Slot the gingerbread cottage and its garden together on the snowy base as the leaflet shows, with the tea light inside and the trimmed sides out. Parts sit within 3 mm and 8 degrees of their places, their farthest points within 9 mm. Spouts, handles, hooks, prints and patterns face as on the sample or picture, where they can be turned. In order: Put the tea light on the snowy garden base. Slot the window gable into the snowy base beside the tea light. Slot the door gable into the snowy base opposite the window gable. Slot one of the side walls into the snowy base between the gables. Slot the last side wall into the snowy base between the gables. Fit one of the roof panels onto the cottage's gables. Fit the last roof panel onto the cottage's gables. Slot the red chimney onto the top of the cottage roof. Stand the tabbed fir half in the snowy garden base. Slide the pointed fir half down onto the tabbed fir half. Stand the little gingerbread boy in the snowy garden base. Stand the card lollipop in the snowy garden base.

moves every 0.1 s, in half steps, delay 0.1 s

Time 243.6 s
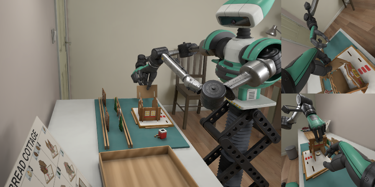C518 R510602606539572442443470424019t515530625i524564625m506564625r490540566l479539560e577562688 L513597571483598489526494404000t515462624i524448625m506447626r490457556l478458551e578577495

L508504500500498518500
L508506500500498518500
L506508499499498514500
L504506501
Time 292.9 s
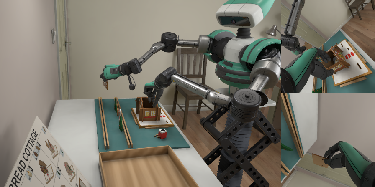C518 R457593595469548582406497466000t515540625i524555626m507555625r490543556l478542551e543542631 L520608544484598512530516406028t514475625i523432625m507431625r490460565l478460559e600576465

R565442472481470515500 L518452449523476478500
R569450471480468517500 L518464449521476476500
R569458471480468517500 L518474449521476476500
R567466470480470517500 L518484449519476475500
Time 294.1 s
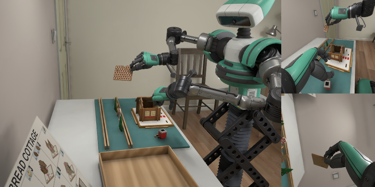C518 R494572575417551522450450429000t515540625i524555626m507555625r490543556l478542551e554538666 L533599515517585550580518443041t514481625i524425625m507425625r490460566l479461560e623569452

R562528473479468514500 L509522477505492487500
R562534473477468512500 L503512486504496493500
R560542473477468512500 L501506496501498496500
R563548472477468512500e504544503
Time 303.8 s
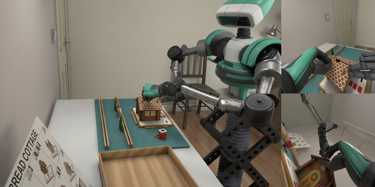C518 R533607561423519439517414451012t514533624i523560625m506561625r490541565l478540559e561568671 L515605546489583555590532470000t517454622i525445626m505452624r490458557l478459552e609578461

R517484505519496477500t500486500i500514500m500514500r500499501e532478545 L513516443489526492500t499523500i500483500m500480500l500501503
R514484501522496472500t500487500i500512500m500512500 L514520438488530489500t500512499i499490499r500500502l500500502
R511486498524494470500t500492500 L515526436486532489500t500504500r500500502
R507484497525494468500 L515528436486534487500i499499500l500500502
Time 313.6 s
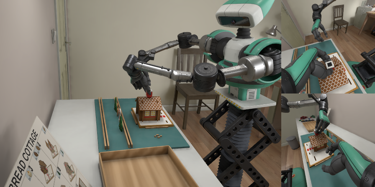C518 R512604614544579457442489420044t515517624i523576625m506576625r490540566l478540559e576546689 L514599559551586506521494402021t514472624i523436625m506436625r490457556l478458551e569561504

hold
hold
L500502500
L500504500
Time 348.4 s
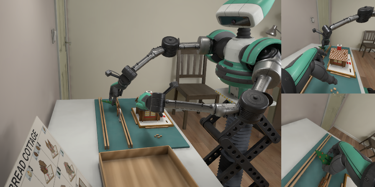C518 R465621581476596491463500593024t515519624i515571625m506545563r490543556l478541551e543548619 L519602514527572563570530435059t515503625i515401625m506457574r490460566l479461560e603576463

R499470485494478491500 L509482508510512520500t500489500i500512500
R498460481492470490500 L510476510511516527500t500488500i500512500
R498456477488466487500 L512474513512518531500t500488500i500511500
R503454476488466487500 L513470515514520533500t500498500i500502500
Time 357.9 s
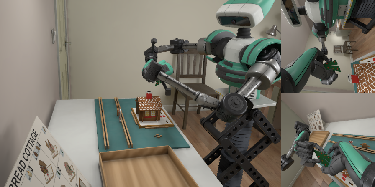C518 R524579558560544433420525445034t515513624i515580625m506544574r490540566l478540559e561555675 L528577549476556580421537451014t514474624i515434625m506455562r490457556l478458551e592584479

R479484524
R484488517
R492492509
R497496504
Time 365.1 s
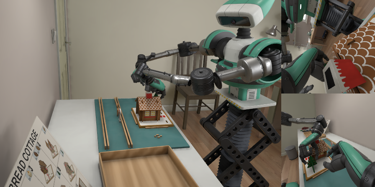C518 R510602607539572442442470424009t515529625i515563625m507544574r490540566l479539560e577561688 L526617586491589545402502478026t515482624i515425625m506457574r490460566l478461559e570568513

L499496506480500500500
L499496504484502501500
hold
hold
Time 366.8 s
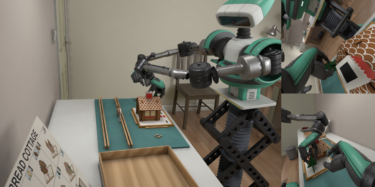C518 R510602607539572442442470424009t515529625i515563625m507544574r490540566l479539560e577561688 L526616586491594533402498479015t516476624i516435625m507457572r490460563l479461557e568563517

Lt500488498i501512497m500500497
Lt499494499i500507499m500500497r500500497l500500498
Lt499497499i500504499m500500497l500500498
Lm500500497r500499497
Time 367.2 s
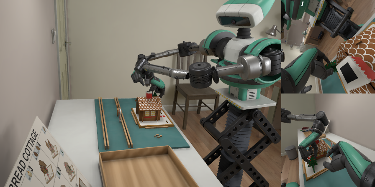C518 R510602606539572442442470424009t515529625i515563625m507544574r490540566l479539560e577561688 L526616586491594533402498479009t516471624i515438625m507457568r490460560l479460554e568563517

Lt499494499i501507499m500500497l500499498
Lt499493499i501507499
Li501507498m500499498r499499499l500499499
Li501506498
L502500500t500498499i500502499m500500501r500500499
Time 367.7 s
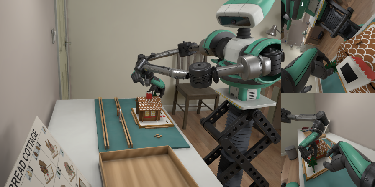C518 R510602606539572442442470424009t515529625i515563625m507544574r490540566l479539560e577561688 L526616586491594533402498479009t516471624i516439625m507456564r490459557l479459552e568563517

L502498500t500500499i500499500r501501501l500501501
Lt500501500i500498500
Lt500502500i500498500
Lt500503500i500497500
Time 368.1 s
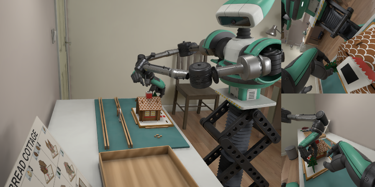C518 R510602607539572442442470424009t515529625i515563625m507544574r490540566l479539560e577561688 L526616586491594533402498479010t517472623i516438625m507456565r491459557l478460552e568563517

Lt499507500i500493500m500500501r500500501l500500501
Lt498512501i499489501m500500505r499501502l501501502
Lm500500506r499499504l501501505
Lt499506500m499500506r499500504
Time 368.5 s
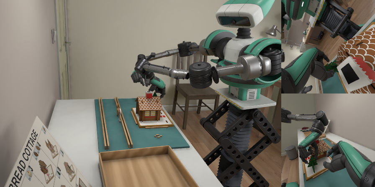C518 R510602607539572442442470424009t515529625i515563625m507544574r490540566l479539560e577561688 L526615586491594533402498479024t516481624i515428625m507457568r490460559l479461554e568563517

Lt499500500i500498500m499500504r500501503
Lm500500503r500501503l500500502
L500500500496502499500t500497500i500501500m500500502r500500502
L498500502491506496500r500500502l500500502
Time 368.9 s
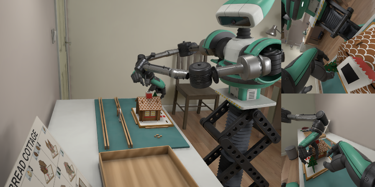C518 R510602607539572442442470424009t515529625i515563625m507544574r490540566l479539560e577561688 L526615586491594533402498479028t515483624i515424626m506457573r490461564l479461558e568563517

L495500507485510493500t500498500r500499502
L490502510480514490500
L492500511480514490500
L497498506485508493500
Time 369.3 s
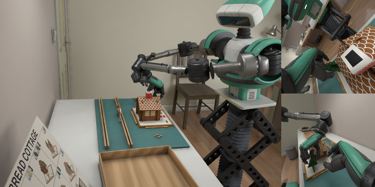C518 R510602606539572442442470424009t515529625i515563625m507544574r490540566l479539560e577561688 L525616587497597525401501485025t515481624i515425626m506457574r490460566l479461560e568560529

L500498502492504498500
hold
hold
hold
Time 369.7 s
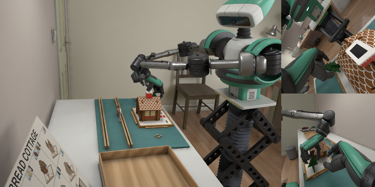C518 R510602607539572442442470424009t515529625i515563625m507544574r490540566l479539560e577561688 L525615587501598518401503489025t515481624i515425626m506457574r490460566l479461560e570557542

Lm500499501
hold
hold
L500502498506498499500
L500502498512494500500
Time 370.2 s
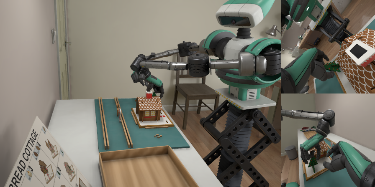C518 R510602607539572442442470424009t515529625i515563625m507544574r490540566l479539560e577561688 L525615587501598518401503489025t515481624i515425626m506456575r490460566l479461560e570557542

L501502494522490500500m500501500e484514417
L500500492526488501500
L500500492525490499500
L501500496520492500500
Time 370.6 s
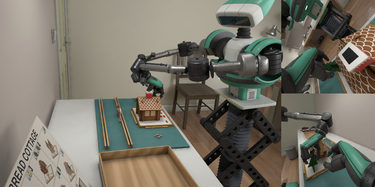C518 R510602607539572442442470424009t515529625i515563625m507544574r490540566l479539560e577561688 L524616587499595530401504484025t515481624i515426626m506457575r490460566l479461560e568559528

hold
hold
hold
hold
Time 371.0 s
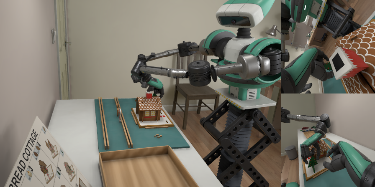C518 R510602607539572442442470424009t515529625i515563625m507544574r490540566l479539560e577561688 L524616587498592538402506481025t515481624i515426626m506457575r490460566l479461560e568562522

L500502502
L498502502t500498500i500504500
Lt500495500i500506500
L500500502i500506500
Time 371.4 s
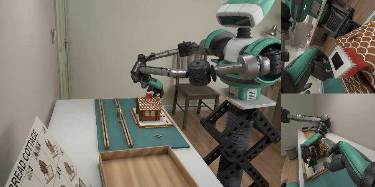C518 R510602607539572442442470424009t515529625i515563625m507544574r490540566l479539560e577561688 L524616587498592538402506481023t515480624i515428626m506457575r490460566l479461560e568562523

Lt500496500i500506500
Lt500496500i500507500
Lt500496500i500501499
Lt500498500i501505499
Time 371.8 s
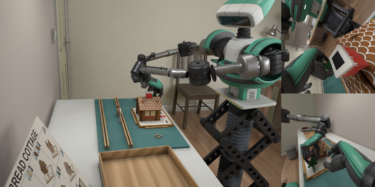C518 R510602607539572442442470424009t515529625i515563625m507544574r490540566l479539560e577561688 L524616587498592538402506481016t515476624i515432626m506457575r490460566l479461560e568562524

Lt501491498i502512497m500500498r500500498l500499498
Lt501485496i502518495m500500497r500500497l501500497
Lt501483495i502518494m500500497r500500497l501500497
Lt501482495i503519494m500500497r500500497l501499497
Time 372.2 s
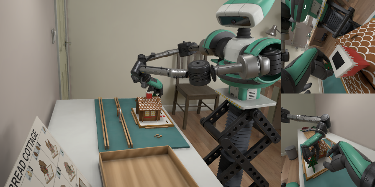C518 R510602607539572442442470424009t515529625i515563625m507544574r490540566l479539560e577561688 L524616587498592538402506481014t515474624i515434625m506457572r490460564l479461557e568562524

Lm500500497r500500497l501500497
Lm500500497r500500497l500500498
Lm500500497r500500497l500500498
hold
Lm500500497r500499497l500499498
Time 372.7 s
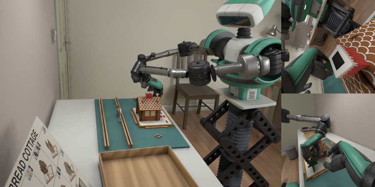C518 R510602607539572442442470424009t515529625i515563625m507544574r490540566l479539560e577561688 L524616587498592538402506481013t515474624i515435625m506457568r490460560l479460554e568562524

hold
Lm500500497l500499498
Lm500499498r499499499l500499499
hold
L500500498502500502500
L503500496504500503500m500499499r500499499
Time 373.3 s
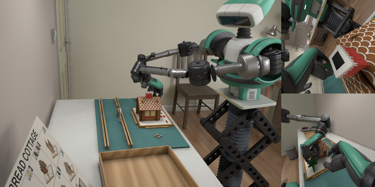C518 R510602607539572442442470424009t515529625i515563625m507544574r490540566l479539560e577561688 L524616587498592538402506481014t515474624i515435625m507456564r490458557l478459551e568562524

L505500497507500505500
L507502495509500508500
L507504495510500510500
L507506495509502508500
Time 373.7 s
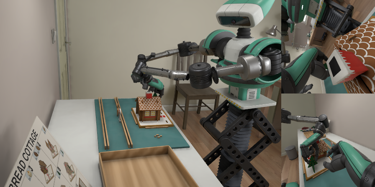C518 R510602607539572442442470424009t515529625i515563625m507544574r490540566l479539560e577561688 L525616587494590543402503481014t515474624i515435625m507455563r490458556l478459551e568563518

L505510497505502505500
L502512498
R500500500 L500516500
L500516500
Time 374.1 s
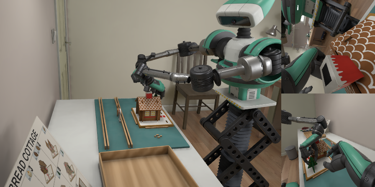C518 R510602607539572442442470424009t515529625i515563625m507544574r490540566l479539560e577561688 L526618586492589546402500482014t515474624i515435625m507455563r490458556l478459551e569565514

L500514500
L500512500
hold
L500506500
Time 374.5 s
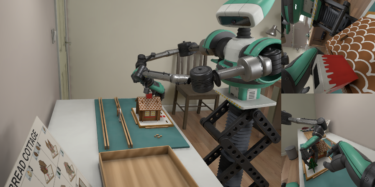C518 R510602606539572442442470424009t515529625i515563625m507544574r490540566l479539560e577561688 L526621586492589546402500482014t515474624i515435625m507455563r490458556l478459551e569566514

hold
Lt503483496i503518495
hold
Lt503480494i503521493
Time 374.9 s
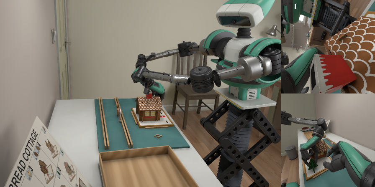C518 R510602607539572442442470424009t515529625i515563625m507544574r490540566l479539560e577561688 L526621586492589546402500482014t515474624i515435626m507455563r490458556l478459551e569567514

L500504500t504472490i505529488
L500508500t504471490i505530488
L500512500t504471489i506531487
L500512500
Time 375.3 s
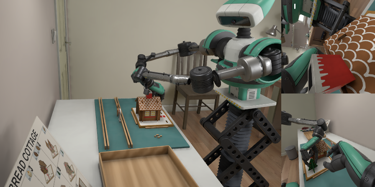C518 R510602606539572442442470424009t515529625i515563625m507544574r490540566l479539560e577561688 L526622586492589546402500482013t516473624i515435626m507455563r490458556l478459551e569567515

L498512500
L498510500
L500510500
hold
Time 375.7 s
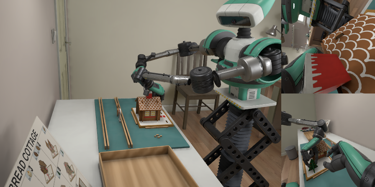C518 R510602606539572442442470424009t515529625i515563625m507544574r490540566l479539560e577561688 L526623586492588546402500482013t516473624i515435625m507455563r490458556l478459551e569567515

hold
L500504500t502477493i504523492
L500500498500500500500t500492498i501508498
Lt500501500i500499500
Lt500501500i500499500
L500500500t500501500i500499500
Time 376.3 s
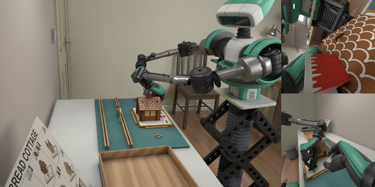C518 R510602607539572442442470424009t515529625i515563625m507544574r490540566l479539560e577561688 L526623586492588546402501482016t515475624i515434626m507455563r490458556l478459551e569568515

Lt500502500i500499500
Lt500505500i500494500m500500502r500501501l500501501
Lt500508500i500490500m500501505r500501504l500501504
Lt500505500i500493499m500502507l500501503
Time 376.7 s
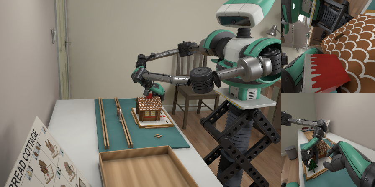C518 R510602606539572442442470424009t515529625i515563625m507544574r490540566l479539560e577561688 L526623586492588546402500482020t515478624i515431626m507455563r490458556l478459551e570568515

Lt500502500m500501507r500501507l501501506
Li500501500m500500506r500501505
Lr500501505l501501504
Lr500500502
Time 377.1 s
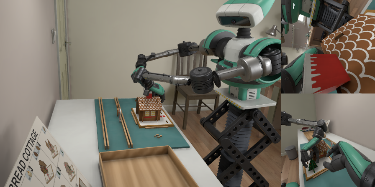C518 R510602607539572442442470424009t515529625i515563625m507544574r490540566l479539560e577561688 L526623586492588546402500482027t515482624i515424625m507456573r490460564l479461558e569568515

Lm500500502
hold
Lm499500501
Lm499500501
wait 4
L500500502
hold
hold
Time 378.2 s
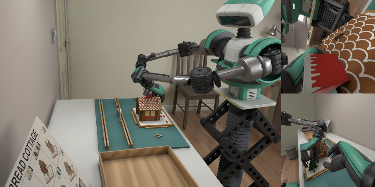C518 R510602606539572442442470424009t515529625i515563625m507544574r490540566l479539560e577561688 L526623586492588546402500482026t515482624i515425626m506457574r490460566l479461559e569568515

hold
R498500498502502500500t501495500i500506501 L502494498m501499500
R497500495504506499500t501492500i500508501 L503486494
R494500491511514496500i500507500 L502470488e496484477
R491502486516520493500t500496500 L503454482t500499500
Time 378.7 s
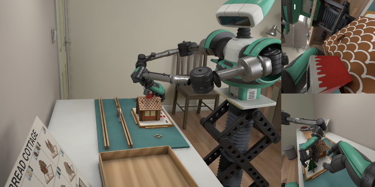C518 R509602606538573443440472425018t515524625i515569626m507544574r490540566l479539560e577560688 L526621586492588546402500482027t515482624i515425626m507456574r490460566l479461559e569567514

R487504481518526491500 L505440476500496498500m499500500
R484504478520530490500 L505432474503492494500
R484504478522532490500 L503432472504484489500
R482504476522532490500 L502434470505478485500e507484456
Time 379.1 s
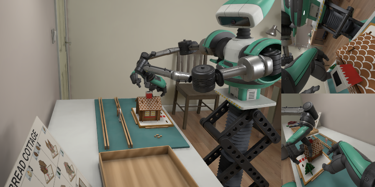C518 R506603602533578446426486435021t515522625i515572625m507544574r490540566l479539560e578558689 L527609581492588547402502478026t515482624i515425626m506456574r490460566l479461559e569563507

R484504477522534490500 L501440465506472481500e510488451
R484504477522534490500 L499446461506470479500e514494448
R484506477522534490500 L502454460507468475500e519502447
R482504476520536492500 L502456460507468475500
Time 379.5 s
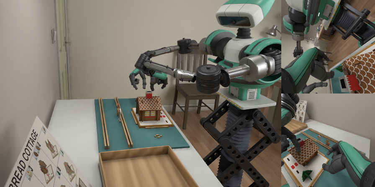C518 R503605598527583452412500452021t515522625i515572625m507544574r490540566l479539560e575556688 L527597574494587549410516460026t515482624i515425626m506456574r490460566l479461559e571561497

R482504476520536492500 L502460460507468477500
R484504478520536494500 L502464460507468477500
R484504478518536493500 L500466459507466475500
R482504478517538495500 L500470459507466475500
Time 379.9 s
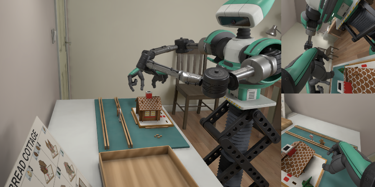C518 R499606594520588457404510475021t515522625i515572625m507544574r490540566l479539560e570555684 L527590566496586552425532442026t515482624i515425626m506456574r490460566l479461559e576562487

R482504476517538495500 L502474460505468474500
R482504476517538495500 L501476462505470474500
R484506477515538495500 L501480462505468474500e533498456
R484506477515538497500 L502484460505468474500
